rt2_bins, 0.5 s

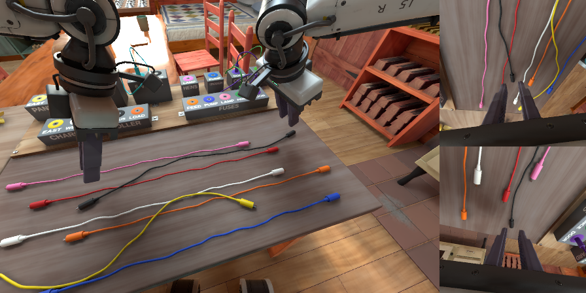R 501 -180 94, 29 -38 -88, 88 47 9, 25. L 332 251 101, -25 38 -89, -81 -59 -2, 25. Base. Head 0 49. Camera 148 0 378, 66 0 -75, 0 -100 0

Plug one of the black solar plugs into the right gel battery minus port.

0 131 123 111 112 136 142 206 123 136 106 137 140 124 206 128 128 128 128 128
